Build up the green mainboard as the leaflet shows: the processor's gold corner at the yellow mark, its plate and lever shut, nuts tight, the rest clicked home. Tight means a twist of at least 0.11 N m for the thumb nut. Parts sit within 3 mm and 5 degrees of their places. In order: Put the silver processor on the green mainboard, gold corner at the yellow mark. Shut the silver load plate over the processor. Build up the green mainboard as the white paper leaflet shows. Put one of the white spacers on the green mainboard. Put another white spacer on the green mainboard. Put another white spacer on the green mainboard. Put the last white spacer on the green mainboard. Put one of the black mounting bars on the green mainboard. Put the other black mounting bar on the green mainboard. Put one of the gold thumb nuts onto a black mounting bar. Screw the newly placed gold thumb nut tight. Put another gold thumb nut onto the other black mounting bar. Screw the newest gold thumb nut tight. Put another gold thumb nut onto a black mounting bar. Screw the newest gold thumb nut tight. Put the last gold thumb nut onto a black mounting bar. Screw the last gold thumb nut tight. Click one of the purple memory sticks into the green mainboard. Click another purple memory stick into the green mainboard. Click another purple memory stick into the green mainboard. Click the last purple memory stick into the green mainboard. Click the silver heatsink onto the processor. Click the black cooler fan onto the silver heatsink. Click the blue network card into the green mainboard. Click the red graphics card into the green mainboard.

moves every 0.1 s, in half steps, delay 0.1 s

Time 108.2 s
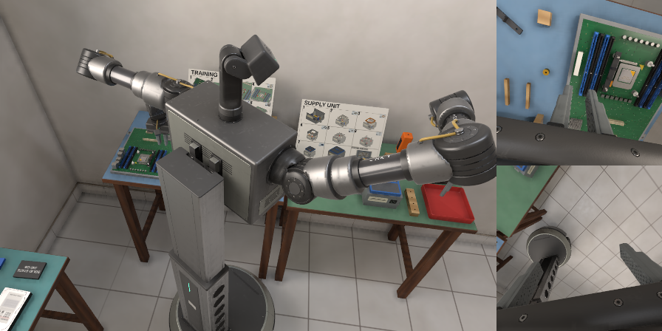C547 R647710428500600500574500433110e617625374 L417792550500600500401500513020e370685538

R500500500
L500500500
hold
hold
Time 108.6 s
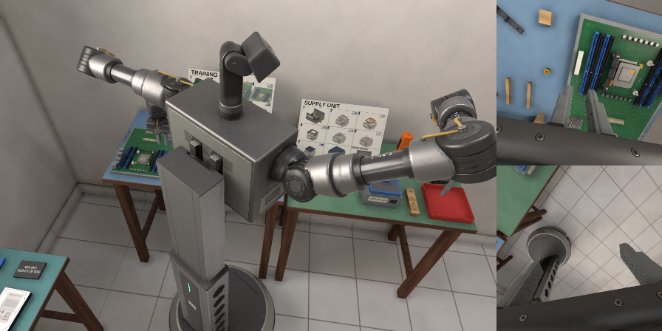C547 R647710428500600500574500433110e618625374 L417792550500600500401500513020e370684539

L507502495500510500500
L516508491500524500500
L534518484500548500500e533502549
L547526475500570500500e552506573
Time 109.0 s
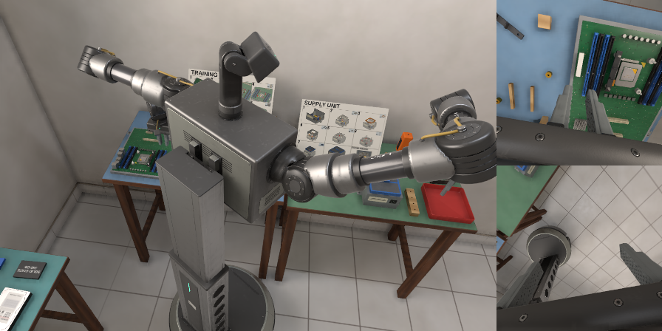C547 R647710428500600500574500433110e618625374 L419793549500600500402500521020e371684541

L557532469500582500500e562522579
L562534470500588500500
L563536468498592499500
L561536467498592499500
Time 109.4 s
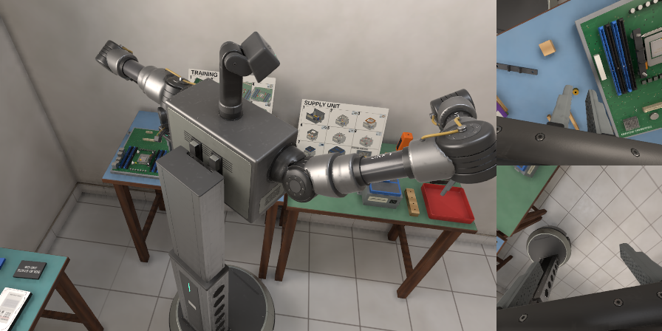C547 R647710428500600500574500433110e617625374 L431800543500600500432500573020e384689558

L561532467500592500500e575560551
L564528466500592500500
L561526462500590500500
L561522462501588498500
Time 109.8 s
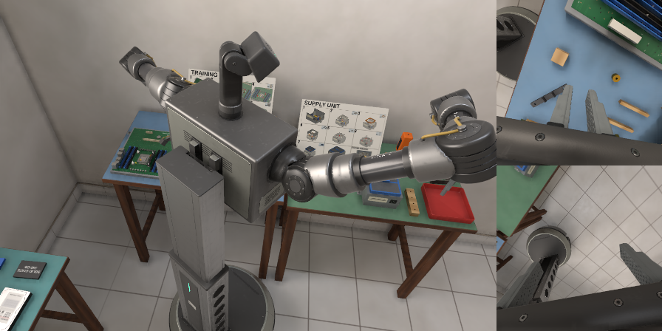C547 R647710428500600500574500433110e618625374 L446808535500600500504500600020e406705572

L553518465500578500500
L544516469500566500500
L530518478500546500500
L518518487500528500500e540522506
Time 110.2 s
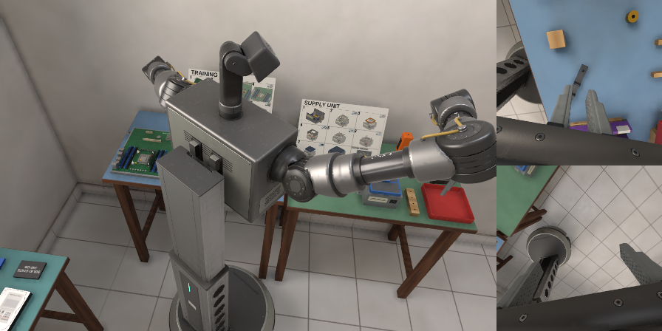C547 R647710428500600500574500433110e618625374 L456811528500600500552500585020e419714575

L508518493500514500500
L504516497
L500512500
L500506500
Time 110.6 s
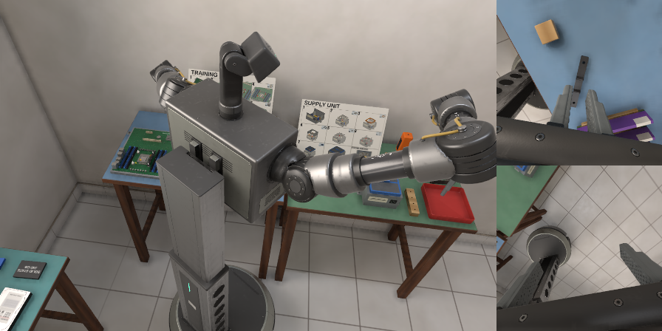C547 R647710428500600500574500433110e618625374 L459815527500600500563500577020e425718575

hold
hold
L501512498
L502524496
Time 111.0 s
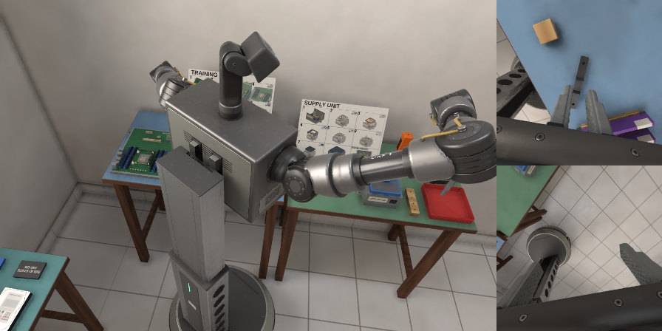C547 R647710428500600500574500433110e617625374 L459816527500600500563500578020e424718575

R500500500 L501528498
L498524499
L498518499
L500514500
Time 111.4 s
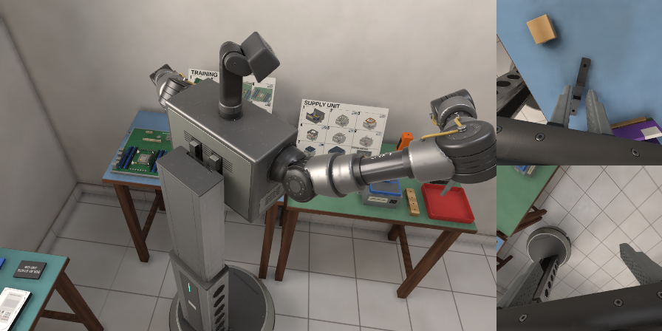C547 R647710428500600500574500433110e618625374 L459822526500600500563500578020e424722574

L500508500
L500504500
hold
L500500500
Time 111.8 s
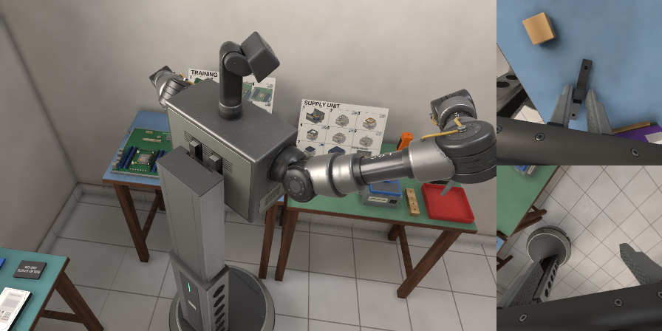C547 R647710428500600500574500433110e618625374 L459824526500600500563500578020e424723573

L500500500500500500487
hold
hold
hold
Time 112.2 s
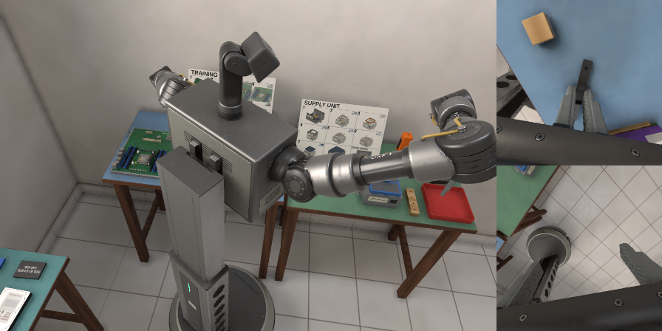C547 R647710428500600500574500433110e618625374 L459824526500600500563500578012e424723573

hold
L500500500500500500496
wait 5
L500484500
L497468501500496500500
L478460507500484500500
L457462513500466500500
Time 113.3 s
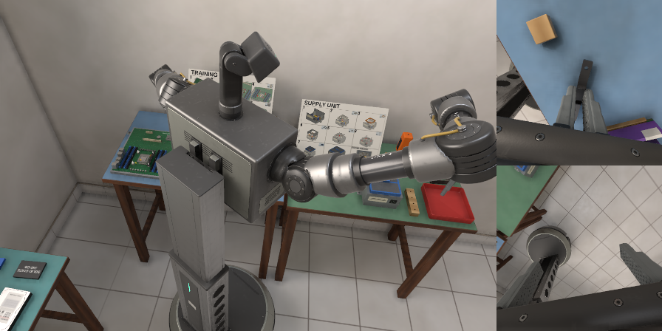C547 R647710428500600500574500433110e618625374 L459821526500600500562500579011e423721574

L424466523500442500500
L397472531500422500500
L384476538500412500500
L382478539500408500500
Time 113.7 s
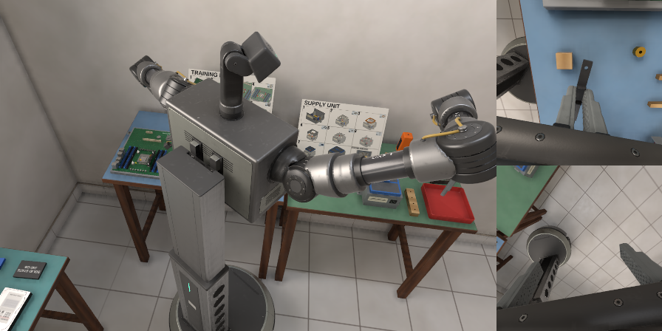C547 R647710428499600500574501433110e618625374 L443813531499600500526500597011e402708568

L384480538501410498500
L386482539501410498500
L383484540500408500500
L384486538500410500500e457440450
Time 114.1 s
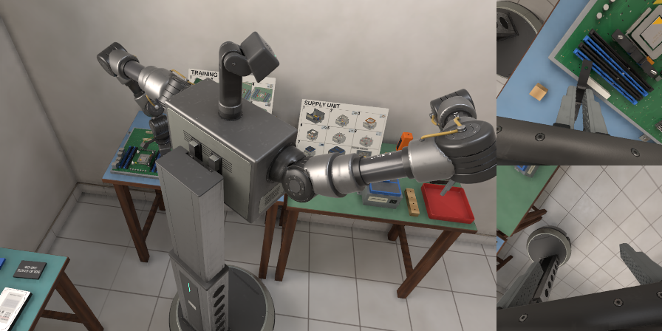C547 R647710428500600500574500433110e618625374 L418809539500600500457500590011e382687555

L384488538500412500500e463450451
L390492536500414500500
L403498529499426502500
L424506523501442503500
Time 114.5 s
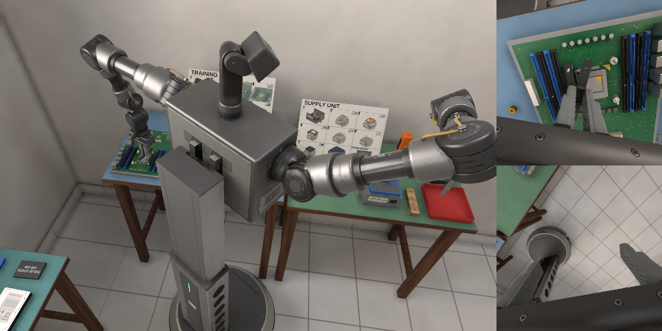C547 R647710428500600500574500433110e618625374 L393806548501600500410501544011e374676545

L452514517502462501500
L476520510500480500500
L491520504
L497516501502498501500e513514518
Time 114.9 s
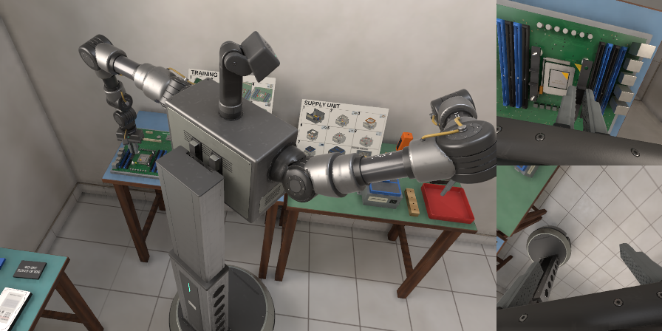C547 R647710428500600500574500433110e618625374 L381809551500600500401500514011e374677545

L498510499e510510515
L498506499e505506507
Le504504505
L501500498
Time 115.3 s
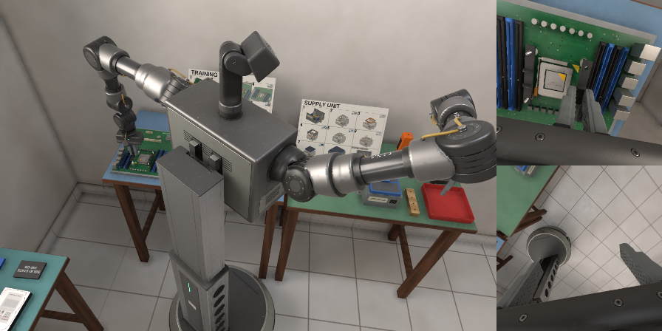C547 R647710428500600500574500433110e618625374 L380812552500600501401500513011e376679548

hold
hold
L500500500498500499500
L502502501
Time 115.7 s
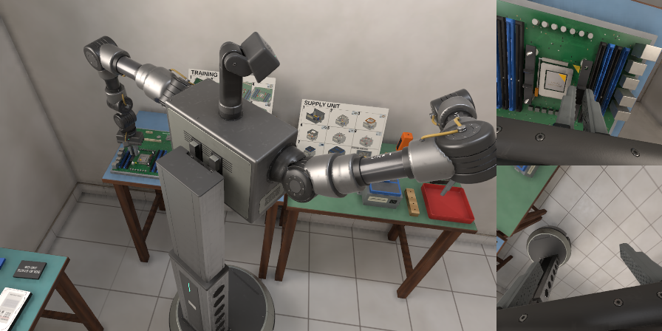C547 R647710428500600500574500433110e617625374 L380812551500600501401500513011e376679549

L501504503
L499506502
L500510500
L500510500
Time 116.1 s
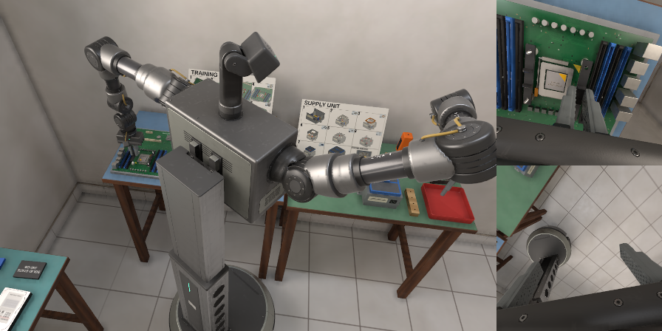C547 R647710428500600500574500433110e617625374 L381813552501600500401501513011e377681550

L500510500
L500510500
L500512500
L500510500
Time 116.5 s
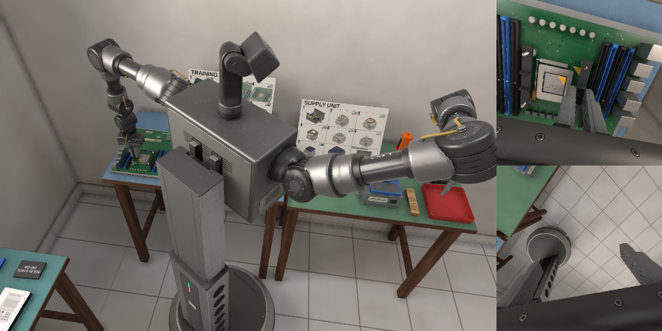C547 R647710428500600500574500433110e617625374 L381815552501600500401501513011e378683551

L500510500
hold
L500500500
hold
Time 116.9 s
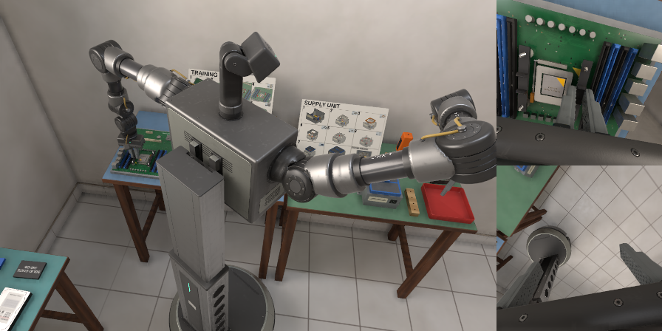C547 R647710428500600500574500433110e617625374 L381817552501600500401501513011e379684552

hold
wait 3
L500500500500500500510
L500500500500500500509
hold
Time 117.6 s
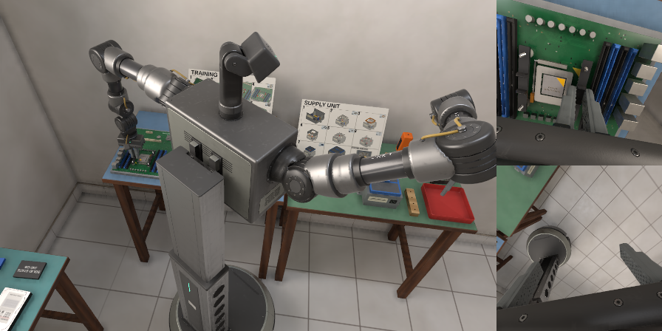C547 R647710428500600500574500433110e617625374 L381817552500600500401501513012e379684552

hold
hold
L500490500
L500476500
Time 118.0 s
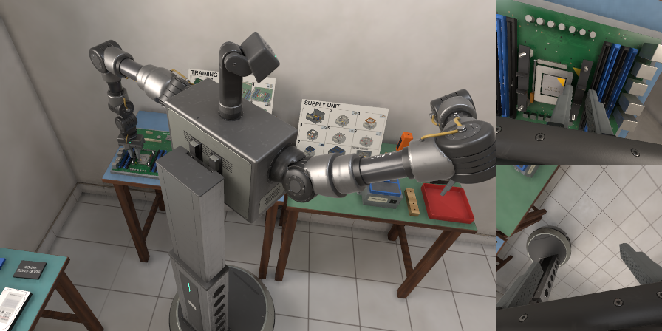C547 R647710428500600500574500433110e617625374 L381817552501600500401501513020e379684552

Re500500500 L508468511e492470489
L519468528500504500500
L537474554498508499500
L558480583498510495504
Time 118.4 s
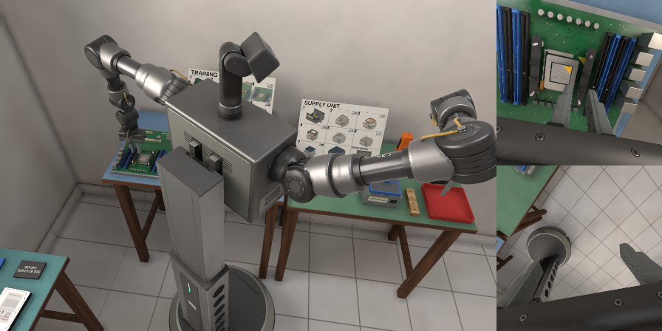C547 R647710428500600500574500433110e617625374 L383810556500600500401500515020e377679549

L568484598497512494500
L572490602496514491500
L572494602496514491500
L572494602496512491500
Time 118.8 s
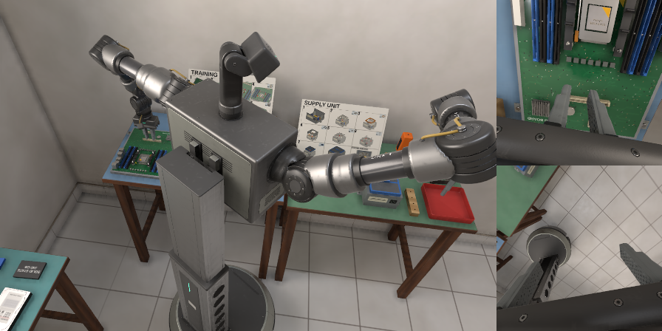C547 R647710428500600500574500433110e617625374 L398807577506600497403507524024e379681552

L571496601498512490500
L572498602498512490500
L570502594499512493500
L562506579500510496500
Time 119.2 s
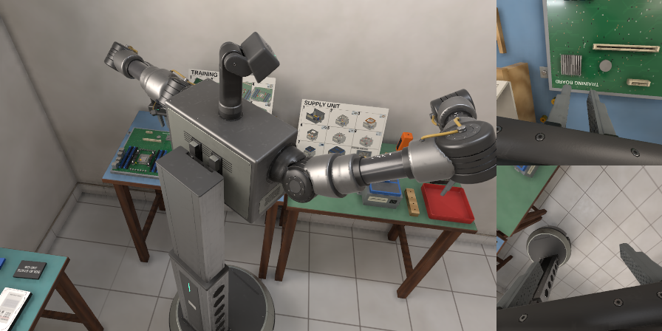C547 R647710428500600500574500433110e617625374 L414806600513599494407515533024e388691561

L550516554501508498500
L543528530
L534532509e534522521
L523530499e523516512
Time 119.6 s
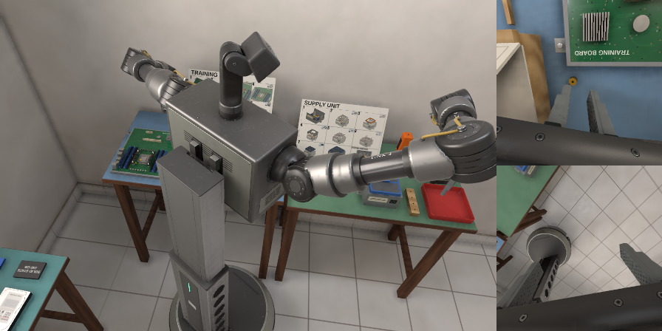C547 R647710428500600500574500433110e617625374 L424811610515599494408516537024e399700568

L517522498
L511518497
L507510499
L503506499
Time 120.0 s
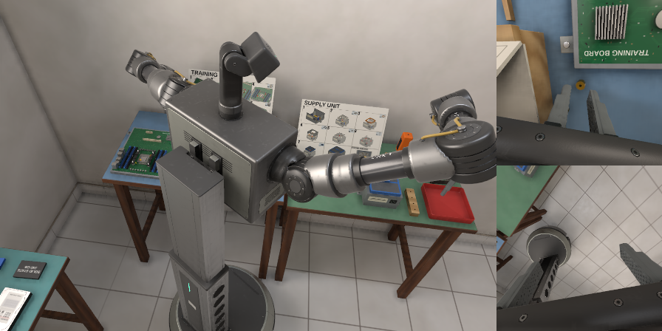C547 R647710428500600500574500433110e617625374 L428815609514599494408516537024e403704570

hold
hold
L500502500
L501510498500502500500
L501520498
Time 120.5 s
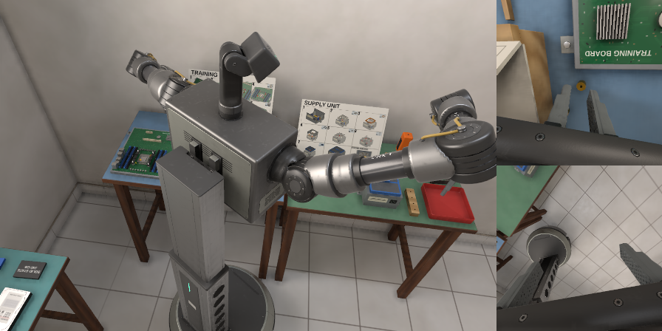C547 R647710428500600500574500433110e617625374 L428816609514599494408516537024e403704570

L502524501
L502524501
L500520500
L500512500
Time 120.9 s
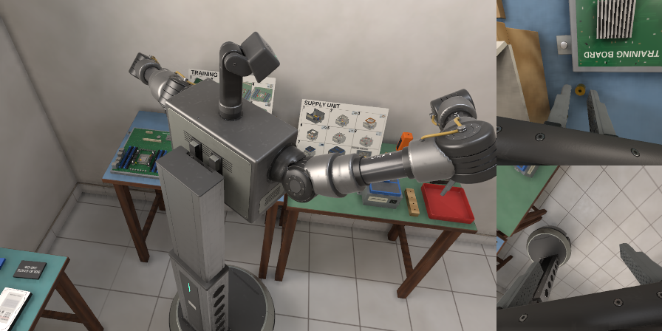C547 R647710428500600500574500433110e617625374 L428821609514599494409516538024e406708571

L500506500
hold
L500502500
L500500500500500500476
